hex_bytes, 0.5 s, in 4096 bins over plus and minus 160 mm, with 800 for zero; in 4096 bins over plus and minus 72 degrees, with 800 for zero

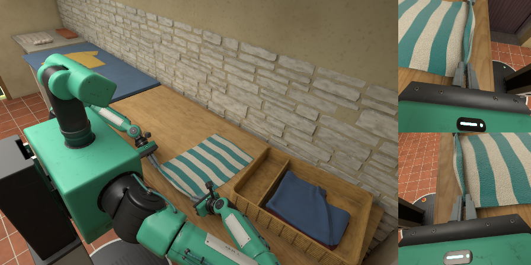R 13 886 641, -56 56 61, 72 -3 70, 6. L -183 884 839, 59 56 -59, -72 3 -70, 6. Base. Camera 915, 2 62 79, 100 -4 0

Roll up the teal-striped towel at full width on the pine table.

B069A45CE7D080A7BAEFEB076635D082C801842FFF800800800
